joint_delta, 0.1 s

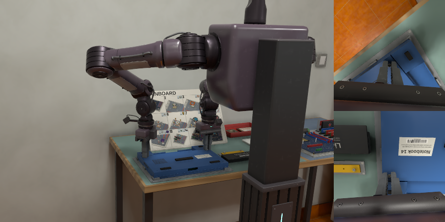R joints 76 17 -107 98 -71 -17 -16, 376 -22 45, 0 0 -100, -11 99 0, 7. L joints 76 62 -108 111 -63 -17 4, 374 274 45, 0 0 -100, 74 -67 0, 7. Torso joints 803. Base. Camera -911 690 570, 90 -36 -24, -36 -93 2

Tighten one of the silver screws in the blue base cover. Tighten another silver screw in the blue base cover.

R489501514497487493752493 L521497474501509506249493 B500500500
